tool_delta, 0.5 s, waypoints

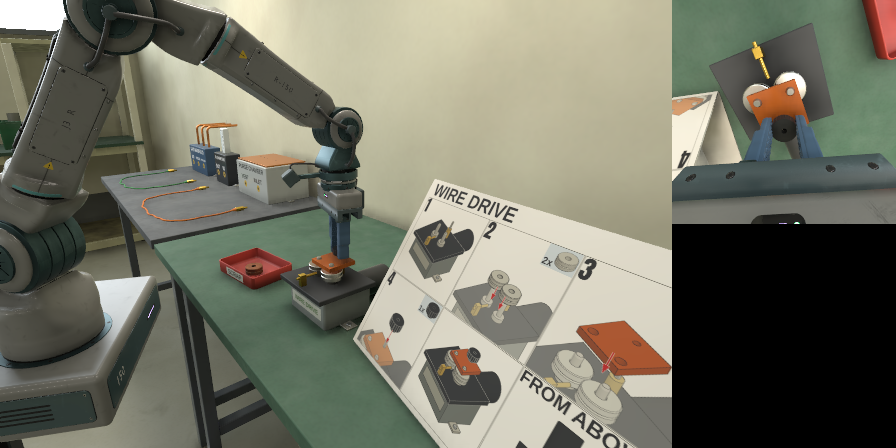R 0 286 706, 0 100 0, -35 0 94, 27. Camera 1256, -1 32 95, 100 2 0

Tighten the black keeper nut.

R497501501499500629491
